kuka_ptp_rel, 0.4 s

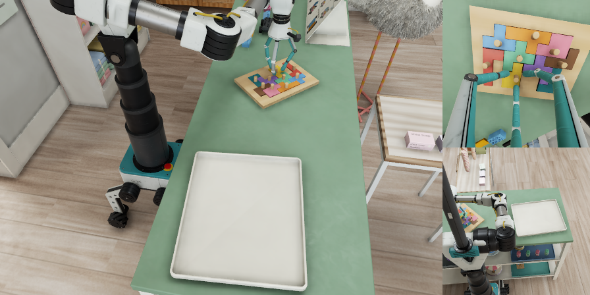R joints 73 2 -91 82 72 -86 -118, 542 156 855, 0 0 -100, -94 -34 0, 35, tips 0 -24 200, 20 12 199, -21 12 200. Torso joints 411. Base. Camera 573 -977 1660, -15 65 -75, 98 19 -3

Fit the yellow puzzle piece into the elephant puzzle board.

PTP_REL {A1 3.96, A2 2.82, A3 3.99, A4 7.93, A5 3.74, A6 -5.66, A7 3.79}
GRIP(37.5)
